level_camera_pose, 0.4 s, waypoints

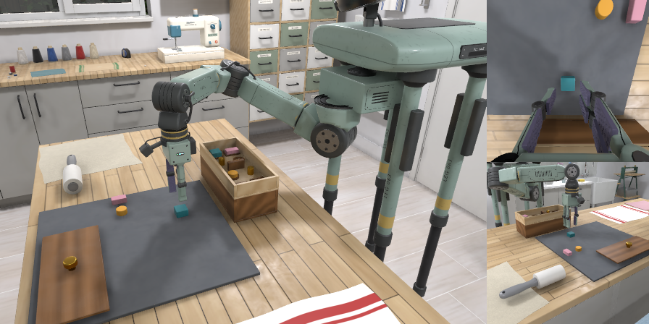R -164 500 836, 0 100 1, -39 -1 92, 42. Base. Camera 585, 0 45 89, 100 0 0
R459625459500600501461499592042 B500500500

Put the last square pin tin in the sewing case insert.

R459627459500600500461499592044
